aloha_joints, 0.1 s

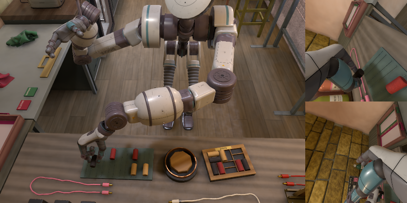R joints 40 63 54 143 54 -83 144, 526 -486 454, 91 37 15, 40 -86 -32, 119, tips 21 -14 152, 30 130 154, 6 130 155. L joints 130 -4 -90 66 79 -47 -20, 850 -377 97, 48 1 -88, -7 100 -2, 7, tips 22 -38 153, 23 -77 155, 9 -54 81. Torso joints 285. Base. Camera 1211 -49 981, -61 -9 -78, -10 99 -4
[2.276, -0.073, -1.577, 1.149, 1.377, -0.815, -0.341, 0.06, 0.022, -0.038, 0.153, 0.023, -0.077, 0.155, 0.009, -0.054, 0.081, 0.698, 1.106, 0.947, 2.501, 0.935, -1.450, 2.513, 1.00, 0.021, -0.014, 0.152, 0.030, 0.130, 0.154, 0.006, 0.130, 0.155, 0.285, 0.000, 0.000, 0.000]

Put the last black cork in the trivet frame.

[2.288, 0.058, -1.574, 1.315, 1.349, -0.821, -0.267, 0.00, 0.022, -0.047, 0.150, 0.025, -0.069, 0.152, 0.009, -0.055, 0.079, 0.695, 1.102, 0.946, 2.503, 0.932, -1.450, 2.512, 1.00, 0.021, -0.014, 0.152, 0.030, 0.130, 0.154, 0.006, 0.130, 0.155, 0.287, 0.000, 0.000, 0.000]
